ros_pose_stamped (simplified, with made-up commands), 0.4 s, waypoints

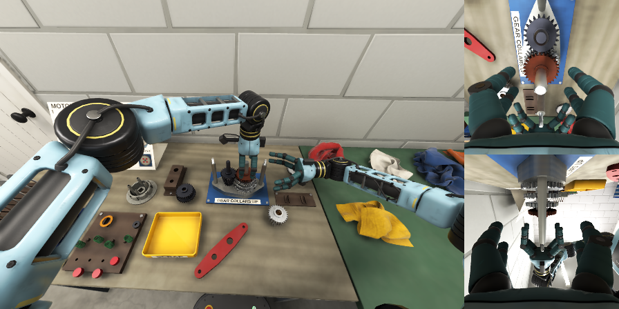R 490 -174 121, 8 99 -9, -100 8 0, 112, tips 19 -66 131, 19 66 131, -19 66 131, -19 -66 131. L 498 -70 147, -1 1 -100, 100 -8 -1, 79, tips 19 47 131, 19 -47 131, -19 -48 131, -19 47 131. Base. Head -2 45. Camera 136 -6 560, 71 -3 -70, -4 -100 0
right_pose: {position: {x: 0.4898, y: -0.1742, z: 0.1205}, orientation: {x: -0.499, y: 0.542, z: 0.458, w: 0.497}}
right_gripper: {position: 0.1117}
right_thumb: {thumb_x: 0.0189, thumb_y: -0.0661, thumb_z: 0.1309}
right_index: {index_x: 0.0186, index_y: 0.0663, index_z: 0.1311}
right_middle: {middle_x: -0.0186, middle_y: 0.0664, middle_z: 0.1309}
right_ring: {ring_x: -0.0186, ring_y: -0.0664, ring_z: 0.1313}
left_pose: {position: {x: 0.4976, y: -0.0697, z: 0.1475}, orientation: {x: -0.736, y: -0.677, z: 0.000, w: 0.004}}
left_gripper: {position: 0.0785}
left_thumb: {thumb_x: 0.0190, thumb_y: 0.0475, thumb_z: 0.1306}
left_index: {index_x: 0.0186, index_y: -0.0473, index_z: 0.1311}
left_middle: {middle_x: -0.0186, middle_y: -0.0476, middle_z: 0.1311}
left_ring: {ring_x: -0.0186, ring_y: 0.0473, ring_z: 0.1312}
base: {forward: 0.0000, left: 0.0000, turn_left: 0.000}
head: {pan: -0.038, tilt: 0.778}

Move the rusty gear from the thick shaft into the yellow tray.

right_gripper: {position: 0.1113}
right_thumb: {thumb_x: 0.0189, thumb_y: -0.0661, thumb_z: 0.1305}
right_index: {index_x: 0.0186, index_y: 0.0659, index_z: 0.1310}
right_middle: {middle_x: -0.0186, middle_y: 0.0663, middle_z: 0.1309}
right_ring: {ring_x: -0.0186, ring_y: -0.0663, ring_z: 0.1314}
left_pose: {position: {x: 0.4974, y: -0.0696, z: 0.1028}, orientation: {x: -0.736, y: -0.677, z: -0.001, w: 0.001}}
left_gripper: {position: 0.0783}
left_index: {index_x: 0.0186, index_y: -0.0469, index_z: 0.1311}
left_middle: {middle_x: -0.0186, middle_y: -0.0478, middle_z: 0.1311}
left_ring: {ring_x: -0.0186, ring_y: 0.0476, ring_z: 0.1312}
base: {forward: 0.0001, left: -0.0001, turn_left: 0.000}
